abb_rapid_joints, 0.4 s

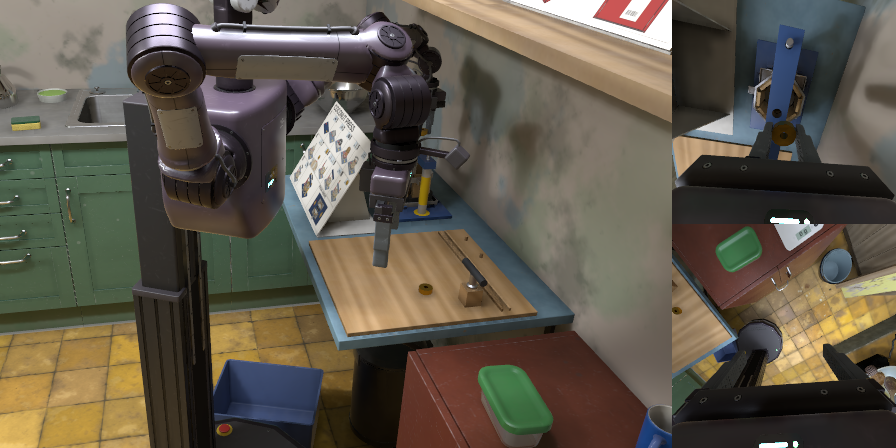R joints -5 143 24 108 -81 54 128, 406 -312 399, 0 0 -100, 0 -100 0, 110. L joints 127 36 111 56 70 47 116, 382 697 241, 1 -1 -100, 85 52 0, 31. Torso joints 782. Base. Camera 487 -1134 842, -17 87 -46, 98 21 5
T_ROB_R: MoveAbsJ [-5.4,143.1,24.4,108.1,-80.6,53.8,127.7], vmax, fine, tool0;
T_ROB_R: g_MoveTo 110.0;
T_ROB_L: MoveAbsJ [126.8,36.3,110.6,56.1,69.5,47.5,115.9], vmax, fine, tool0;
T_ROB_L: g_MoveTo 30.9;
Set_torso [781.8];
Set_base [0.0,0.0,0.0];

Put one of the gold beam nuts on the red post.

T_ROB_R: MoveAbsJ [-5.6,143.1,24.2,107.8,-80.6,53.7,127.5], vmax, fine, tool0;
T_ROB_L: MoveAbsJ [132.9,56.4,118.8,35.0,64.4,65.2,114.9], vmax, fine, tool0;
T_ROB_L: g_MoveTo 20.9;
Set_base [-0.1,-0.1,0.0];
